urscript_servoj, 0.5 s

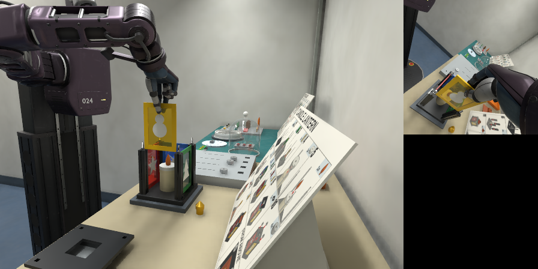R joints 101 41 -95 83 137 -76 -68, 486 -86 223, -2 9 -100, -28 95 10, 0, tips 12 36 104, 19 46 105, 5 45 105, -9 36 47, -18 35 43. Torso joints 642. Base. Camera 900 -563 287, -51 84 -20, 85 52 2
servoj([1.7693, 0.7190, -1.6514, 1.4570, 2.3889, -1.3210, -1.1894])
rq_move(255)
set_thumb([0.012, 0.036, 0.104])
set_index([0.019, 0.046, 0.105])
set_middle([0.005, 0.045, 0.105])
set_ring([-0.009, 0.036, 0.047])
set_little([-0.018, 0.035, 0.043])
set_torso([0.642])
set_base([0.000, 0.000, 0.0000])

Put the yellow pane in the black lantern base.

servoj([1.7490, 0.7219, -1.6523, 1.4644, 2.3770, -1.3059, -1.1978])
set_thumb([0.018, 0.070, 0.083])
set_index([0.015, 0.027, 0.095])
set_middle([0.003, 0.028, 0.094])
set_ring([-0.009, 0.035, 0.048])
set_base([0.000, 0.000, 0.0001])
